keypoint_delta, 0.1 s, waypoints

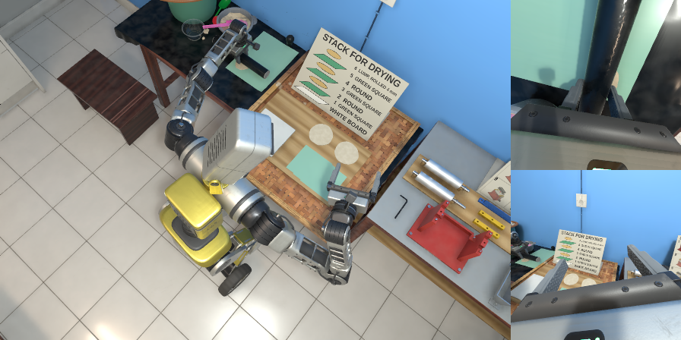R 347 1042 441, 40 7 92, 88 -31 -36, 110. L -10 1428 1181, 9 99 11, -63 14 -76, 44. Base. Camera 1471, 3 92 39, 100 -4 0

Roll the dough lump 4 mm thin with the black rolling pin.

R500500500 L502502505507499508496501491 B500500500
